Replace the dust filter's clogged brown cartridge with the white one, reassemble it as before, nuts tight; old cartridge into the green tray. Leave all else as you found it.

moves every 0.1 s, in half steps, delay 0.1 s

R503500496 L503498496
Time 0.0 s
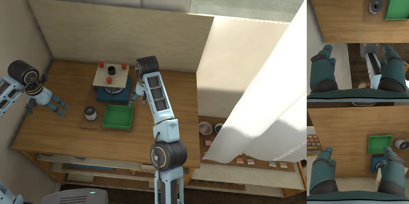C556 R506688379500600500401500510112t519434631i519566631m481566631r481434631e524659310 L407686366500600500600500490112t519566631i519434631m481434631r481566631e372654302

R503496496 L503496496
R503488496e497492504 L502486498e504488503
R501476496e500476502 L500474498e502476502
R501460494e502460500 L501460496e502460502
R501448494e495458503 L503448496e504452503
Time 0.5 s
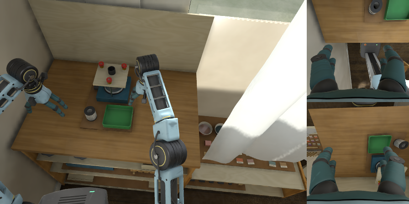C556 R506685379500600500401500510112t519434631i519566631m481566631r481434631e524658310 L407684366500600500600500490112t519566631i519434631m481434631r481566631e372652302

R503436494e485462508 L503434496e507446505
R503438496e487460508 L502436498e507446505
R503440496e489458508 L502438498e505446505
R503444496e495454505 L500444498e504446503
R503446496e495452503 L503444496e504446503
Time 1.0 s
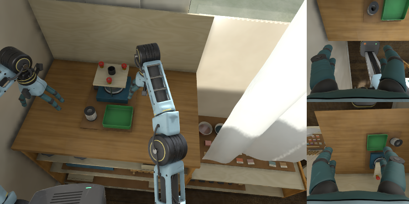C556 R506672379500600500401500510112t519434631i519566631m481566631r481434631e522648310 L407671366500600500599500490112t519566631i519434631m481434631r481566631e372641302

R503450496e500450502 L503448496e502448502
R501448496e500450502 L503448496e502448502
R501448496e500448502 L500446498e501446504
R503444496e497450504 L500442498e504444503
R503444494e498448502 L501442496e504444503
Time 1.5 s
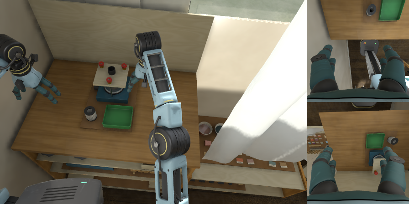C556 R506661379500600500401500510112t519434631i519566631m481566631r481434631e522637310 L407660366500600500600500490112t519566631i519434631m481434631r481566631e372630302

R503446494e500450502 L503444496e502446502
R503448494e500448502 L503446496e501448504
R503446496e498450502 L503446496e501448504
R503444496e495450503 L503444496e503446505
R501446496e500448502 L503446496e502446502
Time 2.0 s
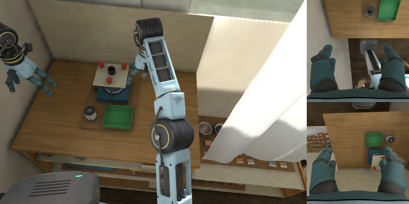C556 R506649379500600500401500510112t519434631i519566631m481566631r481434631e523625310 L407648366500600500600500490112t519566631i519434631m481434631r481566631e372618302

R501454494e510442498 L503452496e500446502
R503468494e513450496 L503466496e500458502
R503482494e508470499 L503480496
Re500492502
L500496498
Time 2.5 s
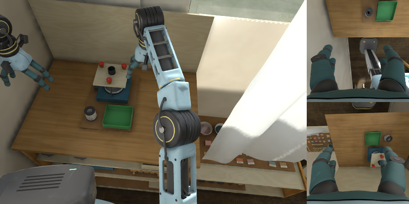C556 R506642379500600500401500510112t519434631i519566631m481566631r481434631e524614310 L407641366500600500600500490112t519566631i519434631m481434631r481566631e372608301

hold
hold
hold
hold
B500500498
B501501492
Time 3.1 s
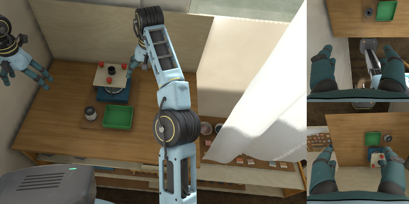C556 R506642379500600500401500510112t519434631i519566631m481566631r481434631e524613310 L407640366500600500600500490112t519566631i519434631m481434631r481566631e371608301

B502503482
B503505471
B504506461
B505507452
B506508443
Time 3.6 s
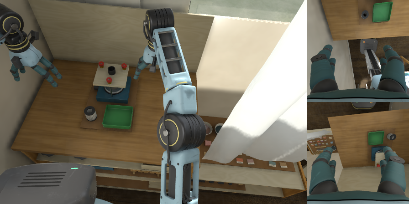C556 R515642377500600500402500518112t519434631i519566631m481566631r481434631e528614306 L415640372500600500598500482112t519566631i519434631m481434631r481566631e375608310

B506510436
B507511430
B508511425
B509511421
B508512418
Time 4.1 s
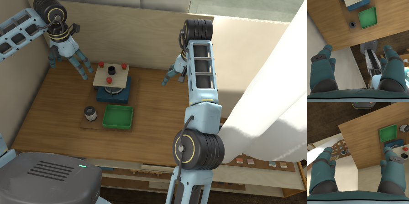C556 R538642367500600500408500538112t519434631i519566631m481566631r481434631e536613294 L439640383500600500593500462112t519566631i519434631m481434631r481566631e389608334

B508513417
B509512417
B509512419
B508511423
B507511427
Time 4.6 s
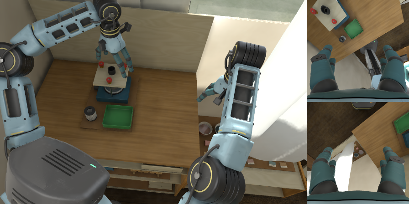C556 R568642343500600500425500566112t519434631i519566631m481566631r481434631e543613276 L480640390500600500575500434112t519566631i519434631m481434631r481566631e414608358

B507510433
B506510439
L499498496 B506508447
B505507455
B504505465
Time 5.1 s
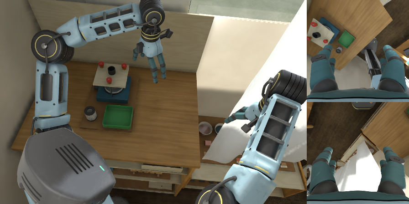C556 R584642320500600500443500582112t519434631i519566631m481566631r481434631e544613261 L510640387500600500557500418112t519566631i519434631m481434631r481566631e438608371

B502504475
B501502486
hold
hold
hold
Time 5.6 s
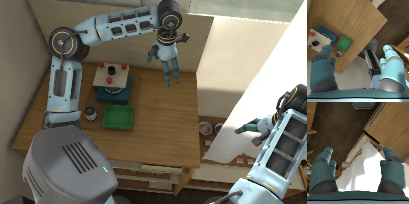C556 R589642311500600500450500586112t519434631i519566631m481566631r481434631e543613255 L520640384500600500551500414112t519566631i519434631m481434631r481566631e447608374

hold
hold
L501500496
L504504488496502497500
L514516474487506494500
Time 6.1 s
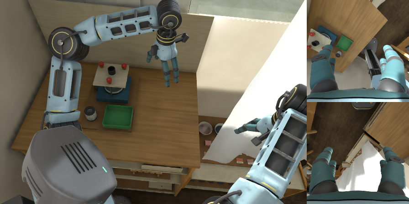C556 R589642312500600500450500586112t519434631i519566631m481566631r481434631e543613256 L520640384500600500551500414112t519566631i519434631m481434631r481566631e447608374

L527530454472510488500
L541540429456514481500
L551546405441514475500e505540531
L559540382424512468500e502550537
L559524363408506464500e500562542
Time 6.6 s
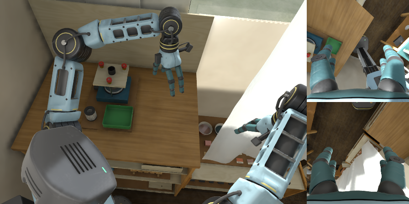C556 R589642312500600500450500586112t519434631i519566631m481566631r481434631e543613256 L526647373508597478543477413112t519566631i519434631m481434631r481566631e447612378

L558496357393496461500e493576547
L555462365378484461500e486588549
L553430393365468467500e477596547
L554404439358452476500
L553396500352438491500
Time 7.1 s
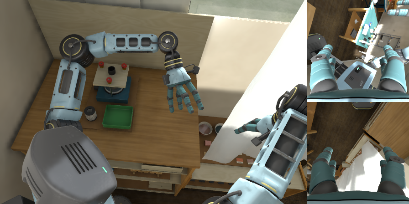C556 R589642312500600500450500586112t519434631i519566631m481566631r481434631e543614256 L539644344532550420531414458112t519566631i519434631m481434631r481566631e446627387

L553406561351424510500
L556422610355416524500
L555428628372416533500e454572509
L549424619396422535500e471554506
L532426592419434540500
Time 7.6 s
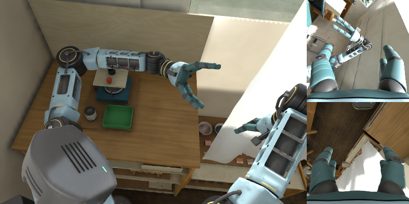C556 R588642312500600500450500586112t519434631i519566631m481566631r481434631e543614256 L551624352571476434528423558112t519566631i519434631m481434631r481566631e435645392

L512442565434448549500
L485476542444460560500e498524502
L457528540465462571500e480526501
L421608565499458589500e445516492
L375686604536456607500e400500479
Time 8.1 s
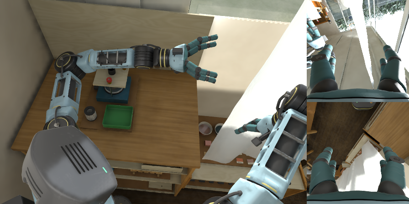C556 R589642311500600500450500586112t519434631i519566631m481566631r481434631e543613256 L555614372598488487509477597112t519566631i519434631m481434631r481566631e432652392

L324734629558462624500
L277742624557474632500
L247724593542488632500e370498438
Re501506504 L235692552525502625500e385506432
L243658513507512614500e405516433
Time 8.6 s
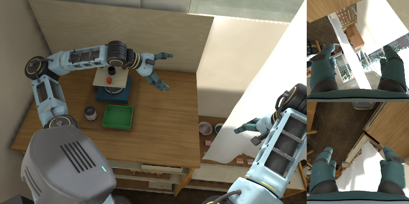C556 R588642312500600500450500586112t519434631i519566631m481566631r481434631e543614256 L524655394580557518511456589112t519566631i519434631m481434631r481566631e405651384

L262624482493518600500e419518433
L290596460483522584500e435518437
L319572450477522569500e448514443
L354550447475520555500e463512452
L390534453478518541500e475510464
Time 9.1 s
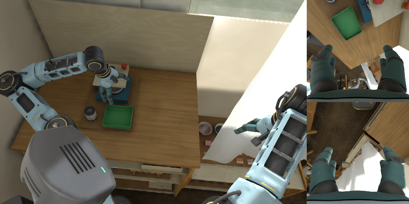C556 R588642311500600500450500586112t519434631i519566631m481566631r481434631e543614256 L473686395524596515548475584112t519566631i519434631m481434631r481566631e387654368

L425520462481512530500e481510477
L457512477
L481506489495504509500
hold
L499500496
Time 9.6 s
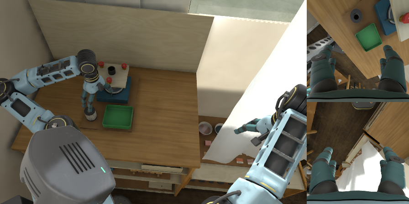C556 R588642312500600500450500586112t519434631i519566631m481566631r481434631e543614256 L453692387501600501560499580112t519566631i519434631m481434631r481566631e382656362

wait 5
L499498496
hold
hold
L499498496
hold
hold
L504502517500502500500t500490500i500509500m500509500r500490500
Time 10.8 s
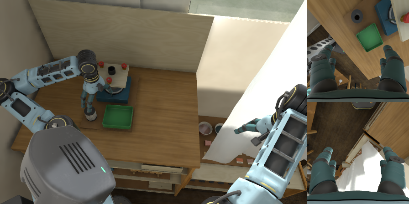C556 R588642312500600500450500586112t519434631i519566631m481566631r481434631e543614256 L452692387500600500561500580112t519566631i519434631m481434631r481566631e382656362

L508504540500504500500t500488500i500512500m500512500r500488500
L513510573500506500500t500489500i500511500m500511500r500489500
L519512600500506500500t500489500i500511500m500511500r500489500
L522516619502506498500t500489500i500511500m500511500r500489500
L523518629502508498500t500489500i500511500m500511500r500489500
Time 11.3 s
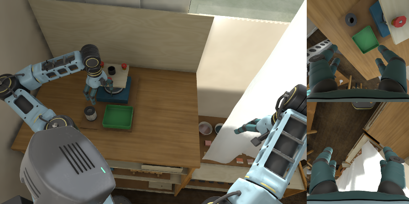C556 R588642311500600500450500586112t519434631i519566631m481566631r481434631e543614256 L454694397500600499563501578089t519552631i519447631m481447631r481553631e386655367

L523518627t500489500i500511500m500511500r500489500
L522516619504508501500t500489500i500511500m500511500r500489500
L518512596504508501500t500489500i500511500m500511500r500489500
L513508571t500488500i500511500m500511500r500489500
L506504539504504499500t500495500i500512500m500512500r500488500
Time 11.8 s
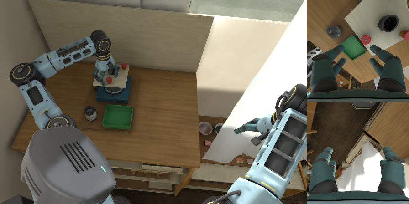C556 R589642312500600500450500586112t519434631i519566631m481566631r481434631e543614256 L459698423500600498567501574055t519534631i519463632m481463632r481537632e398653379

L502500516t500495499i500505499m500505499r500495499
L500498502i500505499m500505499r500495499
Lt500491498i500511497m500511497r500489497
Lt500499500i500503500m500503500r500498500
Lt500491498i500514497m500514497r500486497
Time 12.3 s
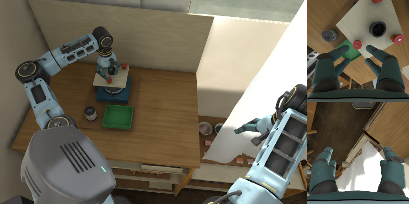C556 R588642312500600500450500586112t519434631i519566631m481566631r481434631e543614255 L460698428500600500568500573037t519526631i519473631m481473631r481527631e401653381

L496506499t500497501i500503501m500503501r500497501
L488520502500498500500i500503501m500503501
L485536504t500499500i500502500m500502500r500498500
L488548500500496500500t500487495i500519492m500519492r500480492
L494550499t500495499i500507498m500508498r500492498
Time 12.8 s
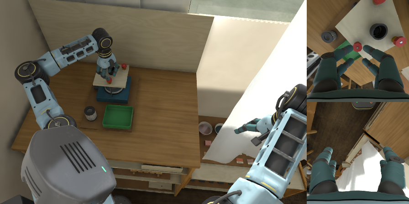C556 R589642312500600500450500586112t519434631i519566631m481566631r481434631e543614256 L459701429500600500567500574020t519519631i519482630m481482630r481518630e400653380

L498546498t500489496i500516493m500516493r500484493
L500534498t500507503i500489504m500489504r500511504
hold
Li500486505r500512504
Li500489504m500493502r500508503
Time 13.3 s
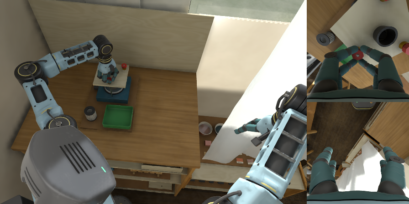C556 R589642311500600500450500586112t519434631i519566631m481566631r481434631e543614256 L459710429500600500567500575009t519515630i519490628m481488629r481512629e399653380

Li500496502m500497501r500503501
Li500499500
Li500501500m500500501r500499500
L499498496
Lt500495500i500505500m500505500r500495500
